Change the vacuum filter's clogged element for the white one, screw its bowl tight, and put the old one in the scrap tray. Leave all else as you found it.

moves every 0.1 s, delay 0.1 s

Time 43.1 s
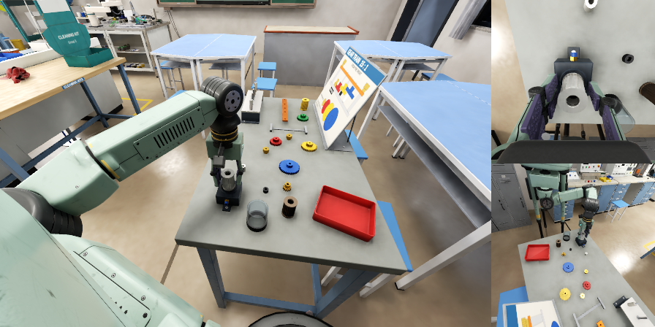C542 R487605349500600500599500489053e431559281

hold
R500497500
R499489500
R499479499500495500500
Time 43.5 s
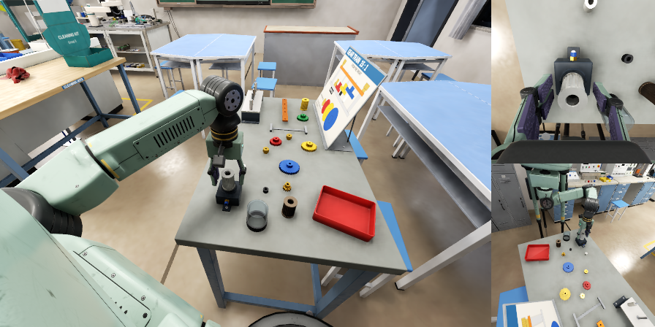C542 R487604349500600500599500489063e431559281

R500469498500484500500
R503466496500470500517
R509472490500457500500
R515482483500449500500e504482492
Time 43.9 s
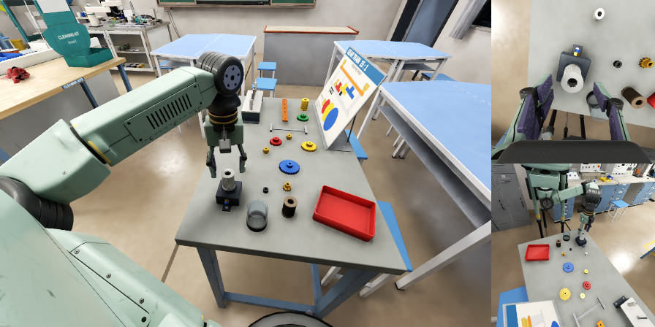C542 R488592348500600500598500518067e433551279

R522493475500446500500e500496496
R525501472500447499500e498502497
R527505470500447499500e498500496
R527507469499447499500e499498497
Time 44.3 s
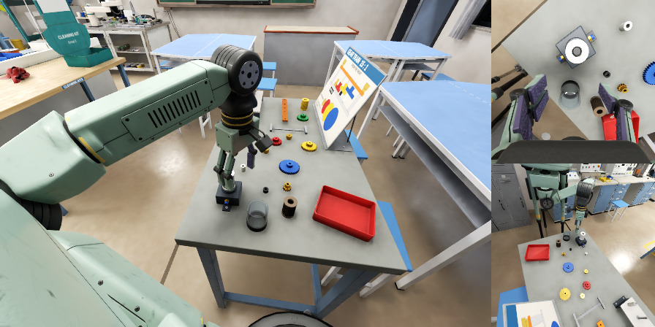C542 R497589338500600500559500581080e433547277

R525512471499445499500e500498498
R520518476499445499500e499503500
R513521485500452499500e499502499
R507520492500461499500e498509503
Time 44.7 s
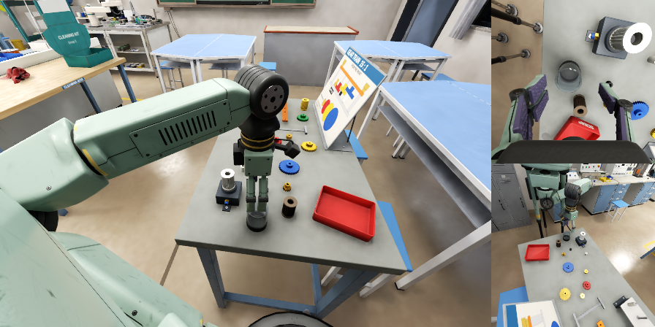C542 R507595327500600500487500599080e433546276

R503513496499477500500e496511504
R501505499499492499500
R500501500
R500500500500500500500
